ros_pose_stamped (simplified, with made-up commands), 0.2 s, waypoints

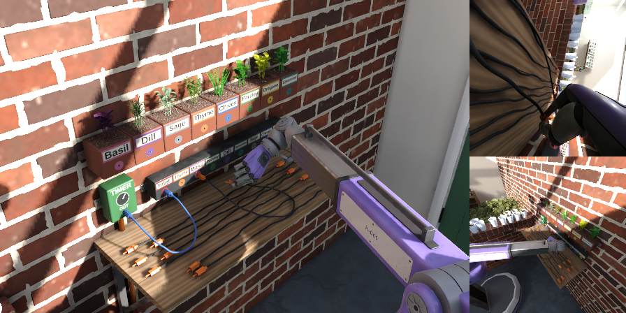R 752 -160 66, 67 43 -60, -57 82 -4, 0, tips 15 38 122, 16 62 122, 7 33 72, -8 29 66, -17 31 58. Base. Camera -41 696 878, 58 -62 -53, -73 -68 0
pose: {position: {x: 0.7517, y: -0.1605, z: 0.0664}, orientation: {x: -0.275, y: 0.852, z: 0.116, w: 0.431}}
gripper: {position: 0.0000}
thumb: {thumb_x: 0.0151, thumb_y: 0.0376, thumb_z: 0.1215}
index: {index_x: 0.0158, index_y: 0.0619, index_z: 0.1222}
middle: {middle_x: 0.0067, middle_y: 0.0329, middle_z: 0.0723}
ring: {ring_x: -0.0079, ring_y: 0.0291, ring_z: 0.0657}
little: {little_x: -0.0169, little_y: 0.0313, little_z: 0.0581}
base: {forward: 0.0000, left: 0.0000, turn_left: 0.000}

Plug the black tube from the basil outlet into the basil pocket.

pose: {position: {x: 0.7519, y: -0.1596, z: 0.0701}, orientation: {x: -0.275, y: 0.852, z: 0.116, w: 0.431}}
gripper: {position: 0.0002}
thumb: {thumb_x: 0.0171, thumb_y: 0.0534, thumb_z: 0.1145}
index: {index_x: 0.0189, index_y: 0.0459, index_z: 0.1172}
middle: {middle_x: 0.0067, middle_y: 0.0329, middle_z: 0.0711}
ring: {ring_x: -0.0079, ring_y: 0.0293, ring_z: 0.0636}
little: {little_x: -0.0169, little_y: 0.0313, little_z: 0.0574}
